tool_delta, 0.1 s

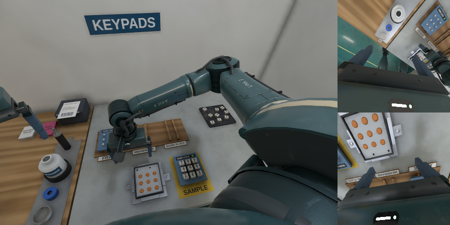R -129 481 298, 0 100 0, -98 0 -22, 110. L -338 268 188, 0 100 0, 78 0 62, 110. Base. Head -39 42. Camera 541, 0 67 74, 100 0 0

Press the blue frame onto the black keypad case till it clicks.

R452535498500500500500 L500500500 B500500500
